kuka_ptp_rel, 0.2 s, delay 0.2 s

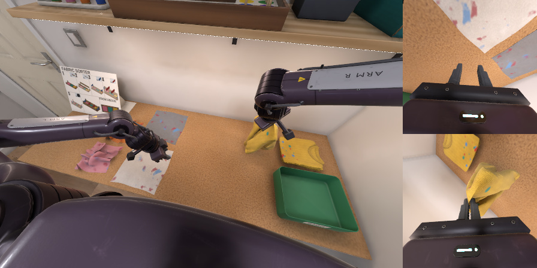R joints 120 19 -126 105 -75 -13 130, 564 -171 282, 51 -34 -79, -49 64 -59, 4. L joints 95 81 -122 129 -49 -19 79, 377 261 131, 26 -17 -95, 75 65 9, 36. Torso joints 791. Base. Camera 126 20 712, 57 15 -81, 26 -97 0

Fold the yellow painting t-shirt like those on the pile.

R: PTP_REL {A1 -0.62, A2 0.04, A3 -2.09, A4 -3.49, A5 -1.39, A6 -0.49, A7 0.40}
R: GRIP(2.3)
L: PTP_REL {A1 0.08, A2 0.15, A3 0.05, A4 0.07, A5 -0.12, A6 0.07, A7 -0.03}
